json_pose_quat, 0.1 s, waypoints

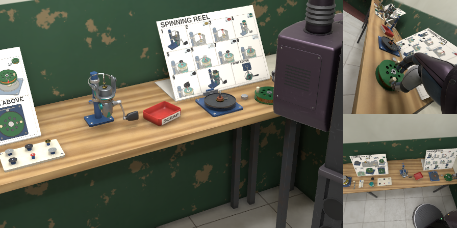R 374 -423 820, 21 17 -96, 79 54 27, 33, tips 13 17 104, 20 62 105, 5 61 105, -8 34 55, -17 32 49. Base. Camera -490 1082 1620, 60 -64 -48, -73 -68 -2
{"arm": {"position": [0.374, -0.423, 0.820], "rotation": [0.054, 0.461, 0.876, 0.127], "gripper": 0.033, "thumb": [0.013, 0.017, 0.104], "index": [0.020, 0.062, 0.105], "middle": [0.005, 0.061, 0.105], "ring": [-0.008, 0.034, 0.055], "little": [-0.017, 0.032, 0.049]}, "base": [0.000, 0.000, 0.000]}

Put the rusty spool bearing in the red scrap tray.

{"arm": {"position": [0.387, -0.404, 0.854], "rotation": [0.057, 0.467, 0.873, 0.128], "gripper": 0.034, "thumb": [0.012, 0.016, 0.104], "middle": [0.005, 0.062, 0.105], "little": [-0.017, 0.033, 0.050]}, "base": [-0.001, 0.000, 0.000]}
